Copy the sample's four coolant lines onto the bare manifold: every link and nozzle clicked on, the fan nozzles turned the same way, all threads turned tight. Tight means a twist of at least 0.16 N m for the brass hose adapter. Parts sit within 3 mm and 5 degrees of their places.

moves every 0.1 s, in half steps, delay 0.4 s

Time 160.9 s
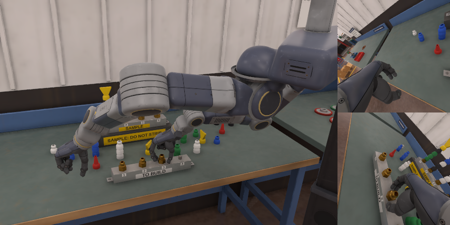C524 R493662509499600501401499514039t515519624i524574625m507574626r490541565l478539559e593622535 L424641455500600500592500462038t515480624i523426625m506427625r490460566l479461560e486547388

hold
hold
hold
hold
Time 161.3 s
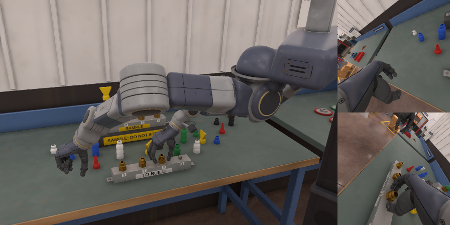C524 R492662509498600500405498470039t515519624i524574625m507574626r490540566l478539559e592619541 L424641455500600500592500462038t515480624i523426625m506427625r490460566l479461560e486547388

R503498500500512500500t500505500i500496501m500494500
R503498500500522500500e502504496
R502498499498516501500t500505500i500495500m500494500
Rt500505500i500493500m500494500
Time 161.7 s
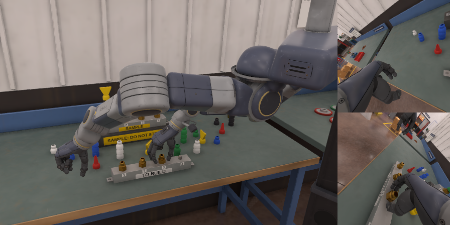C524 R493662509498600500405498469039t515519624i524574625m507574626r490540566l478539559e592619541 L424641455500600500592500462038t515480624i523426625m506427625r490460566l479461560e486547388

Rt500504500i500493500m500494500
Rt500504500i500494500m500494500
Rt500502499i500498499m500498499
Rt501511497i499494498m499494497r500500499l501500499
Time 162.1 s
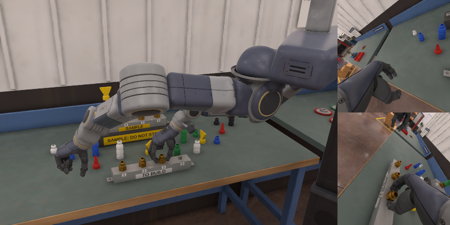C524 R492661509498600499402498480028t515525624i524569626m506567626r490540566l478539559e593619540 L424641455500600500592500462038t515480624i523426625m506427625r490460566l479461560e486547388

Rt502521493i498490496m499490495r500500497l501500497
Rt502527491i498487496m499487494
Rr500500497
R504498499500502500500t502525492r500500497l501500498
R504498499500520500500l501501498
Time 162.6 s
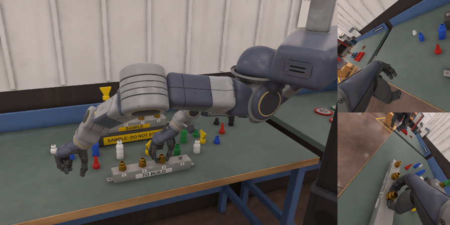C524 R492661509498600499402498480023t515527624i524565625m506565626r490540565l479539558e593619540 L424641455500600500592500462038t515480624i523426625m506427625r490460566l479461560e486547388

R504498499500542500500i498487496r500500497l500500498
R504498499502568499500t502518495i499491498m500491497r500500497l500500498
R503500500502590499500i498490497m500490496l500500498
R504498502501600502500t503521494i498489497m500488496r500501498l500501498e458502454
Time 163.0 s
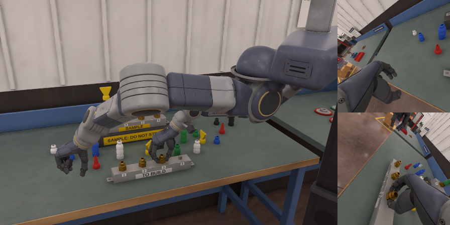C524 R492662509498600499401498486022t515528624i524565625m506565625r490540561l479540555e593620539 L424641455500600500592500462038t515480624i523426625m506427625r490460566l479461560e486547388

R503498500501602502500t505523492i498488496m500489495r500501498
R501498502501602502500t507523492i498487496m500489495l500501499
R503498500501598502500t510523492r500501499l500501499
R503496500503580500500t512523492m499490496
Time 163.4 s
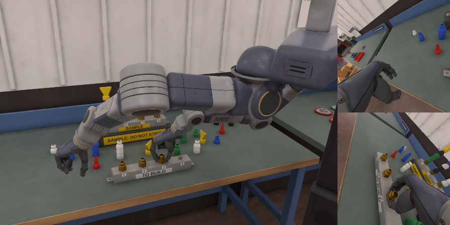C524 R493662509499600500411499546020t511529624i524564625m506563625r490540558l479540553e588623530 L425641455500600500592500462038t515480624i523426625m506427625r490460566l479461560e486547388

R503496500502556499500t515523492r499501499l500501499
R503496500500530500500
Rt518523492r499502499
hold
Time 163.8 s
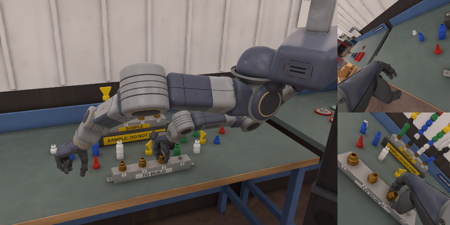C524 R493662509499600502461498592017t506530623i525562625m507563625r490541557l478541551e575618518 L424641455500600500592500462038t515480624i523426625m506427625r490460566l479461560e486547388

Rt520523492i496488496m499489495
R503496500t521524491
hold
R503496500500504500500
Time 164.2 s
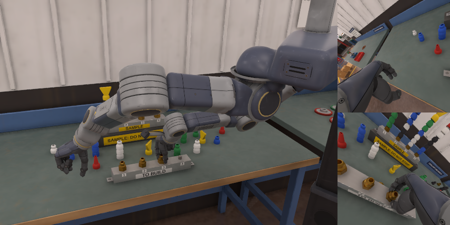C524 R493662509499600502473498596017t506530623i525563625m506563625r490543556l478542551e572617516 L424641455500600500592500462038t515480624i523426625m506427625r490460566l479461560e486547388

hold
Rt512512498i498493498m500494498
R503496500500502500500t500499500i500499500m500499500
Rt500498500i500502500m500502500
Rt501498500i500503500m500503500
R504482499t501497500i500504500m500504500
R503456500t504493500i500508500m500508500r500499502l500499501e487484509
R506440513t507492501i499508500r501497503l501497503
R515438536t507495501i499506500r500498506l500499504
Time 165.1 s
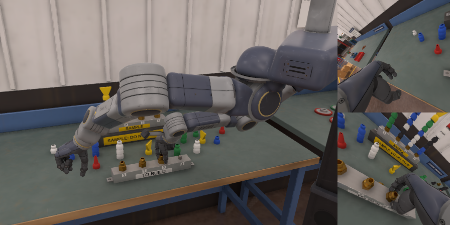C524 R493662509499600502473498596021t504528623i525564625m506564625r490543556l478542551e572616516 L424641455500600500592500462038t515480624i523426625m506427625r490460566l479461560e486547388

R527450566t506498501i499502500m500502500r500499504l500499503
R538472596502498499500r500500503l501499506
R545488613503496498500r500500502
R547494619503496498500t501500500r500500502e558518555
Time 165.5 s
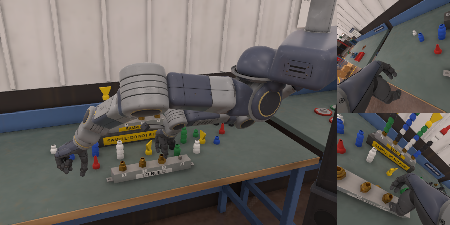C524 R493652511499600502474498596036t510521623i525573626m506572625r490541558l478540553e571614520 L424641455500600501592500462038t515480624i523426625m506427625r490460566l479461560e486547388

R549494617502496499500r500500502e560514551
R551496614502496499500r500500502e560514541
R552498612503496498500r500500502e560514533
R557498612503496498500r500500502e560514526
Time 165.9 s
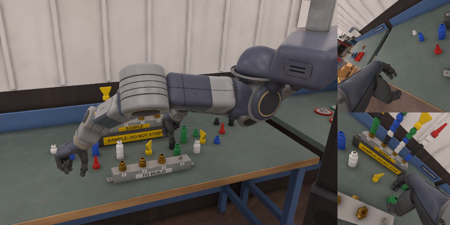C524 R501646533500600503472497596038t514520624i524574626m506573625r490540562l479539559e582619531 L424641455500600500592500462038t515480624i523426625m506427625r490460566l479461560e486547388

R561498611503496500500e559512522
R564500609503496500500e559510517
R568500606503496498500e555508512
R571500604503496498500e551506510
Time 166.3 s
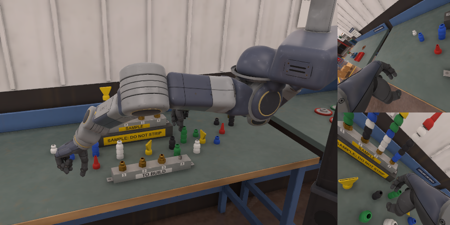C524 R513645559502600505469496595038t515520624i524574626m506573625r490540565l479539559e596622539 L424641455500600501592500462038t515480624i523426625m506427625r490460566l479461560e486547388

R574500602e552504508
R579500598503498500500e549504507
R581502594503496500500e547502504
R585502592502496499500e544500503
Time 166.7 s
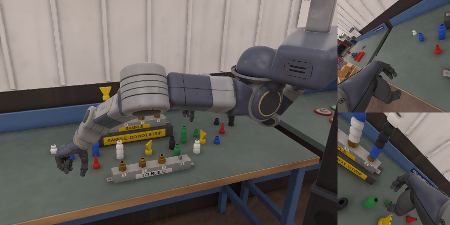C524 R527646583502600507466495594038t515520624i524574626m506573625r490540566l479539559e609624542 L424641455500600500592500462038t515480624i523426625m506427625r490460566l479461560e486547388

R589502591503496498500e541498506
R591504588504496499500e541496506
R593506584503496500500e539492507
R595506582503496500500e534490510
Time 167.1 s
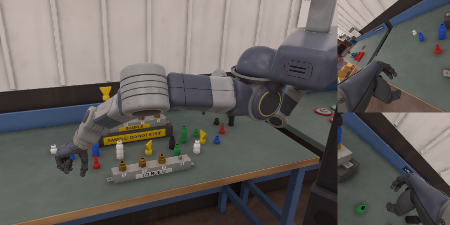C524 R544646604502600508463493593038t515520624i524574626m506573625r490540566l479539559e620625542 L424641455500600500592500462038t515480624i523426625m506427625r490460566l479461560e486547388

R596508581503496498500e532488514
R597512578e530484515
R588522570503498500500e526484513
R572534557503498500500e520488511
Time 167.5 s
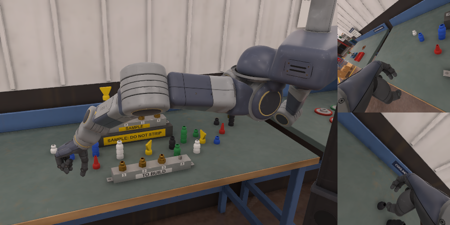C524 R564647624503599510460492591038t515520624i524574626m506573625r490540566l479539559e629623544 L425641455500600500592500462038t515480624i523426625m506427625r490460566l479461560e486547388

R548536537502498499500
R522532514
R506522501
R500514497
